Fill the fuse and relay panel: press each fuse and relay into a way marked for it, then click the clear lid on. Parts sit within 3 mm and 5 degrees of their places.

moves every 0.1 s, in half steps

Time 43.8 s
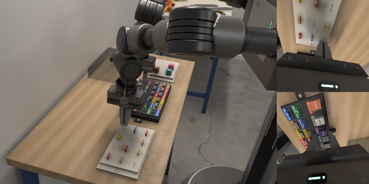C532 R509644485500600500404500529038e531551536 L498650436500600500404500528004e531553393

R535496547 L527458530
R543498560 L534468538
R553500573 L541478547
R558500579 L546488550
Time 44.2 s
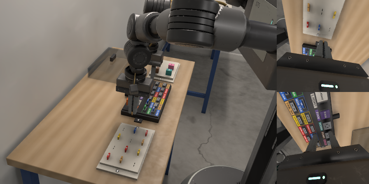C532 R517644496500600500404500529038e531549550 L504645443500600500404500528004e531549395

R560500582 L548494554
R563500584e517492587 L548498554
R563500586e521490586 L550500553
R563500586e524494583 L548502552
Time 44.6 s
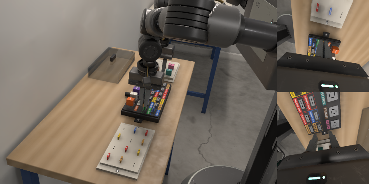C532 R529644513499600500404500528038e534548568 L514644454500600500404500528004e530548401

R563500584e528494581 L548504554
R560502580e530500579 L548510552
R552506569e526506569 L541512545
R540514555e521512549 L531514534
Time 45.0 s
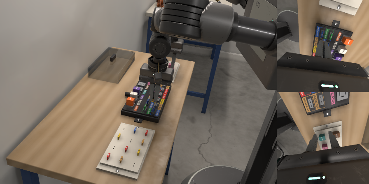C532 R542644531499600500404500529038e539547584 L524646465500600500404500528004e529550410

R528520538 L522516523
R520520523 L514516514
R510512511 L507510507
hold
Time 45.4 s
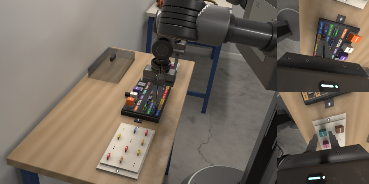C532 R545648536500600500404500528038e541550589 L526648468500600500404500528004e528552413

R500500502
hold
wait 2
R500500498500498500500 L498506500
L498510500
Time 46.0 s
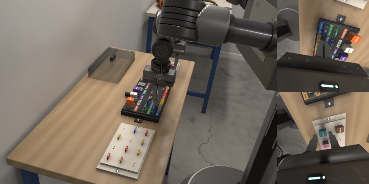C532 R545648536500600500404500528038e542550589 L526649468500600500404500528004e528553413

L500514500e499506504
L500512498e500500502
L500514500e498508500
L500516500e498512502
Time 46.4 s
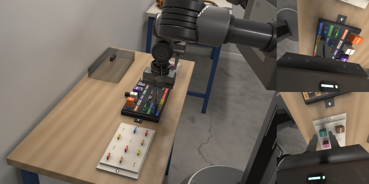C532 R545647536500600500404500528038e541551589 L526650468500600500404500528004e528553414

L500522500
L500526500
L500530500
L500534500
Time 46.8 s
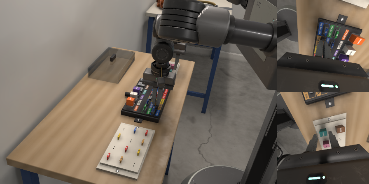C532 R545648536500600500404500528038e541550589 L526652468499600500404499528004e528554414

hold
hold
hold
R496514501 L500522498
R496524501 L500516498
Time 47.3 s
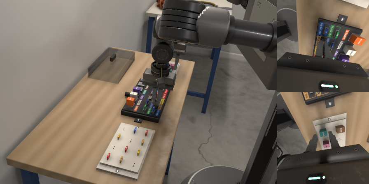C532 R545648536500600500404500528038e541551589 L526652468499600500404499528004e528555414

R496528501 L500512498
R496524501 L500506500
R500518500 L500502500
R500510500 L500500500
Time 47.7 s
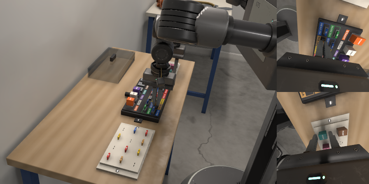C532 R545653536500600500404500528038e540556589 L526652468500600500404500528004e528555414

hold
hold
R500500498500500500462 L500498500500500500512
hold
hold
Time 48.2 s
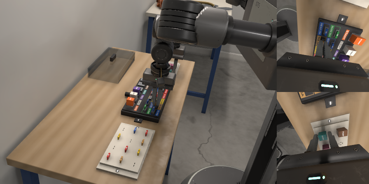C532 R545654536500600500404500528027e540556589 L526652468500600500404500528005e528555414

hold
R500498500 L500498500
R500482500 L500490500
R498464498 L497478496
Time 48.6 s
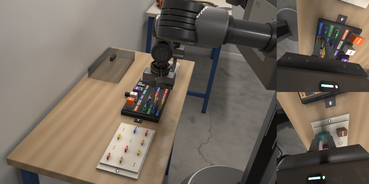C532 R545653536500600500404500528025e541555589 L526651468500600500404500528016e528554414

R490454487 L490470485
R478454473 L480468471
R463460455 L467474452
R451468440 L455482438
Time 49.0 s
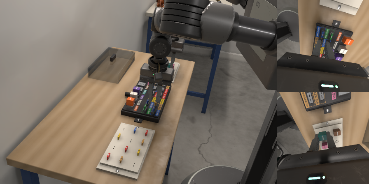C532 R541644531500600500404500528025e540548585 L522645463500600500404500528016e529549408

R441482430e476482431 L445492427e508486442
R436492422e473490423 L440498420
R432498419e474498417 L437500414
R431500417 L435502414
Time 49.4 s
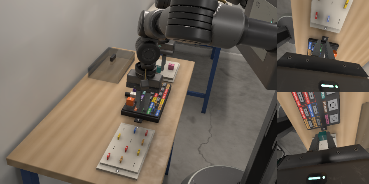C532 R528641515500600500404500528025e535545570 L511644447500600500404500528016e531548396

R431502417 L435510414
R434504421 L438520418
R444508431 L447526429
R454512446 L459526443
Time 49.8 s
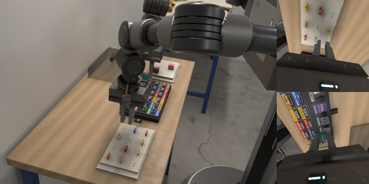C532 R515642499501600500404500528025e531548552 L498647430500600500404500528016e533550387

R469514464 L472524462
R481514479 L480520475
R490510489 L490512489
hold
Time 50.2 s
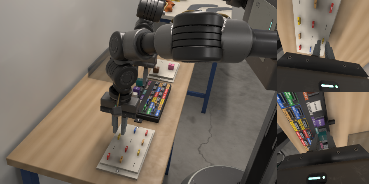C532 R511645493500600500404500528025e531550546 L494651424500600500404500528016e533554386

hold
L502500500
hold
L500500500
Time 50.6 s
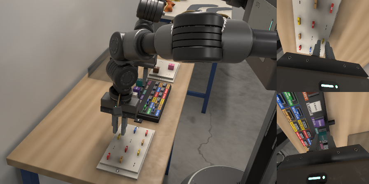C532 R510645493500600500404500528025e531551545 L494651424500600500404500528016e533554385

hold
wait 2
R500504500
R500508500
R500510500
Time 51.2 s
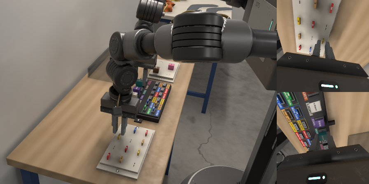C532 R510646493500600500404500528025e531551545 L494651424500600500404500528016e533554386

R500508500
R502506498
R503504495
R503508495
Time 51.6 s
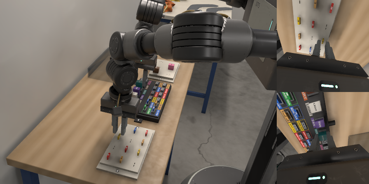C532 R510647493499600501404499528025e530552545 L494651424500600500404500528016e533554386

R502516498
R500520500
R500526500
R500530500
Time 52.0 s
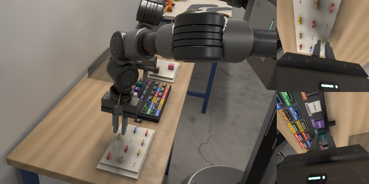C532 R510648493499600500404499528025e530553545 L494651424500600500404500528016e533554386

R500536500e497518496
hold
hold
hold
hold
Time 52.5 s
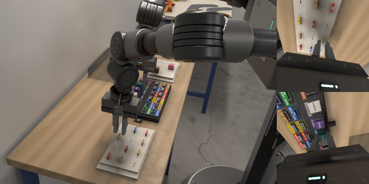C532 R510649493499600500404499528025e530553544 L495651424500600500404500528016e533554386

R500522500 L496512501
R500516500 L496520501
R500512500 L496524501
R500506500 L496520501
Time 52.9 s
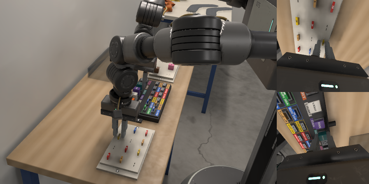C532 R510649493500600500404500528025e530553544 L494655424500600500404500528016e533556386

R500502500 L498514500
R500500500 L500508498
hold
hold
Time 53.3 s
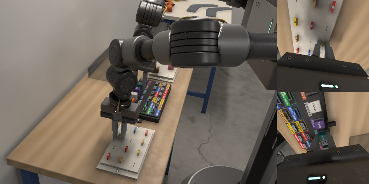C532 R510649493500600500404500528025e530553545 L494656424500600500404500528016e532557386

hold
R500498500500500500513 L500500500500500500484
hold
hold
hold
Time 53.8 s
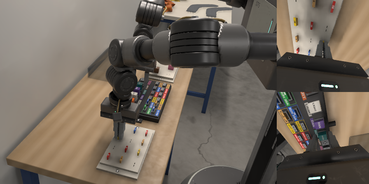C532 R510649493500600500404500528038e530553545 L494656424500600500404500528004e532557386

hold
hold
R500492500 L500494502
R500476500 L500480502
R503470506 L503466510e504472499
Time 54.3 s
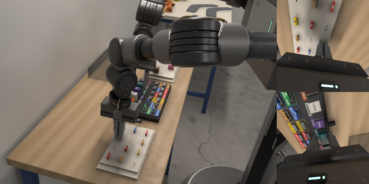C532 R510647493500600500404500528038e530551545 L494655424500600500404500528004e533556386

R511478519 L513456522e503468506
R517490536 L522456541e500468516
R521496549 L528462557e497472525
R525500561 L535472572
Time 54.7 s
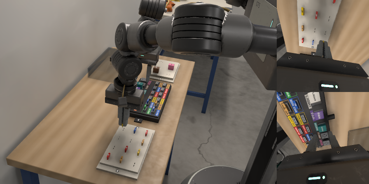C532 R513644499500600500404500528038e531549552 L498646431500600500404500528004e533549389

R530502568 L542484583
R535502574 L545492588
R535500576e519490574 L547496590
R535500576 L548498592
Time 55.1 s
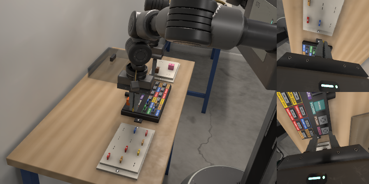C532 R519644514500600500404500528038e534548567 L506644449500600500404500528004e530549399

R533500576 L547500590e492500568
R533500574 L545504588e494500570
R535500576 L545508590
R532504568 L542512583
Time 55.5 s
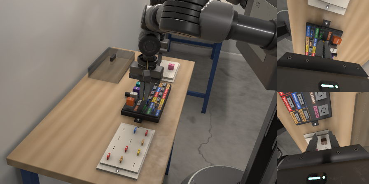C532 R526644530500600500404500528038e539547582 L515645467500600500404500528004e529549414

R526510557 L534512568
R518516542 L525514549
R512518527 L517516532
R508516515 L511514519
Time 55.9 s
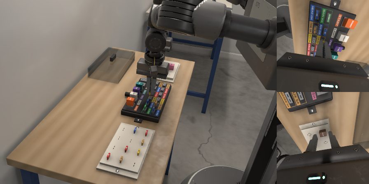C532 R530646539500600500404500528038e543549591 L521647479500600499404500528004e529553424

hold
hold
hold
hold
hold
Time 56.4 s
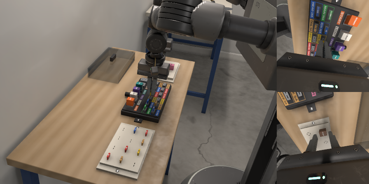C532 R531648540500600500404500528038e543550592 L522648480500600500404500528004e529553425

hold
L498506500
R500500500 L498510500
L500514500
L500514500
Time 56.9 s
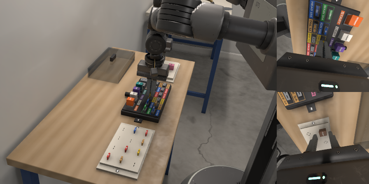C532 R531648540500600500404500528038e543550592 L521650480500600500404500528004e528555425

L500514500
L500516498
L500522498
L500526498
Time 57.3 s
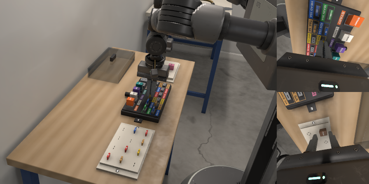C532 R531648540500600500404500528038e543550592 L521651480499600500404499528004e528555425

L500530500
L500530500
L500528500
hold
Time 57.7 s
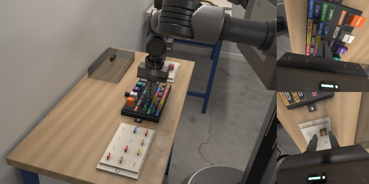C532 R531647540500600500404500528038e543550592 L521652480499600500404499528004e528556426

hold
R494514501 L500522500
R496526501 L500516500
R496530501 L500512500
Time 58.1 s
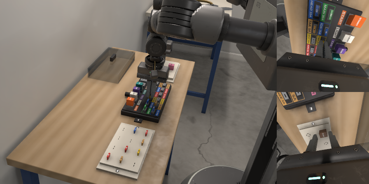C532 R531651540500600500404500528038e543552592 L521652480500600500404500528004e528556426

R498526500 L500506500
R498516500 L500502500
R498510500 L500500500
hold
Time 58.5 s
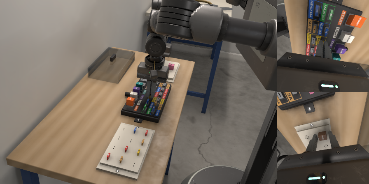C532 R530654540500600500404500528038e542555592 L521652480500600500404500528004e528556426

R500502500
L500498500
R502500500500500500462 L500498500500500500512
Re500494500
hold
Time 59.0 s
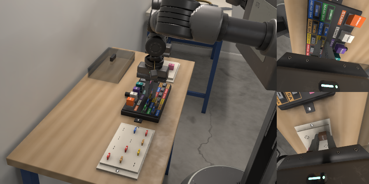C532 R531654540500600500404500528025e542555592 L521652480500600500404500528016e528556425

R500500500
R500492500 L500494498
R500474500 L500484498e502482498
R497458494 L499474490
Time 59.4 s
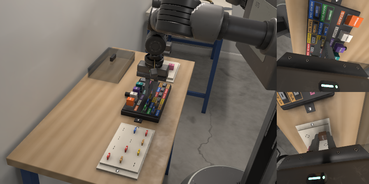C532 R530651540500600500404500528025e542553592 L521649480500600500404500528016e528555425

R494452487 L497468476
R491456477 L493470454
R485464466 L489478437
R480476458 L486488419
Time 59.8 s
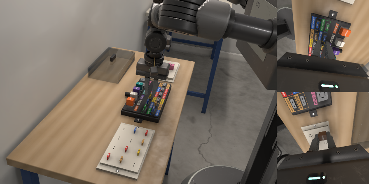C532 R528642535500600500404500528025e542547589 L520644470500600500404500528016e529550417

R477486453 L485496407
R477494451e479492451 L484500401e509490410
R476500449e478496449 L483500399e513490409
R474500447e480498448 L483500397e517492411
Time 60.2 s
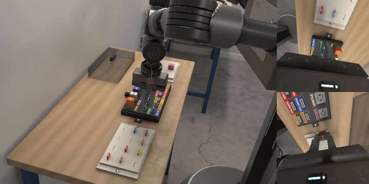C532 R523641525500600500404500528025e538545579 L517644449500600500404500528016e531548399

R476500449 L483500397
R474500449 L481500400500500500500
R476500449 L483500399
R476500449 L483506397
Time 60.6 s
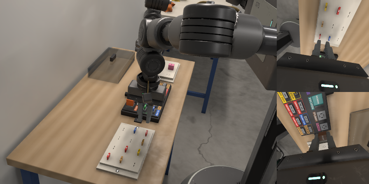C532 R518641514500600500404500528025e534546568 L513644429500600500404500528016e536548381

R476500449 L483516399e530506429
R477504453 L485524407e528510439
R480510460 L487526423e522512454
R486514472 L490526443
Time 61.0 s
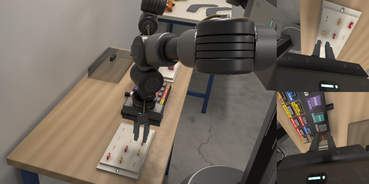C532 R514643505500600500404500528025e532547558 L511649411500600500404500528016e542550368

R490516483 L493524463
R495514491 L497516478
L499508492
L500502498
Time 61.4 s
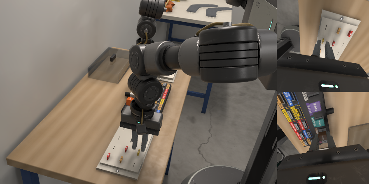C532 R513645503500600500404500528025e531549555 L510652407500600500404500528016e543552365

hold
hold
R500500500
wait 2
R500506500
R500510500
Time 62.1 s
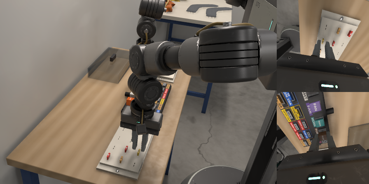C532 R513645503500600500404500528025e531550555 L510652407500600500404500528016e543552365

R500510500
R500508500
R502504498
R503504495
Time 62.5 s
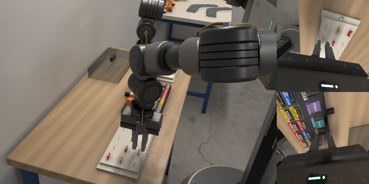C532 R513647503500600501404500528025e531551555 L510651407500600500404500528016e543552365

R503508495
R502516498
R500520500498500498500
R500526500
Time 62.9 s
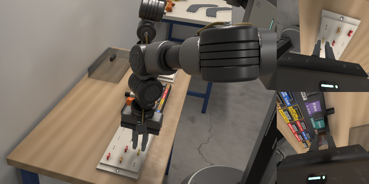C532 R513648503499600501404499528025e531552554 L510651407500600500404500528016e543552365

R500532500
R500536500
hold
R500532500
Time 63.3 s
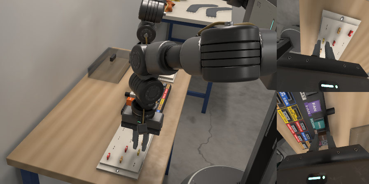C532 R513649503499600500404499528025e531553554 L510651407500600500404500528016e543552365

hold
hold
R500522500 L496510501
R500516500 L496520501
R500512500 L496524501
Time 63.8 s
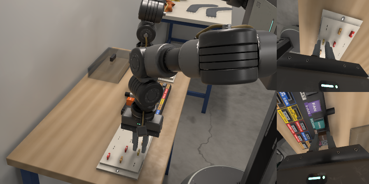C532 R513649503500600500404500528025e531553554 L510654407500600500404500528016e543554365

R500506500 L496518501
R500502500 L498512500
R500500500e502490498 L500508500
Re501490496
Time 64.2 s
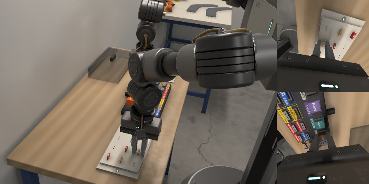C532 R513649503500600500404500528025e531552554 L510656407500600500404500528016e542555365

hold
R500498500 L500500500
R500498500500500500513 L500502500500500500484
hold
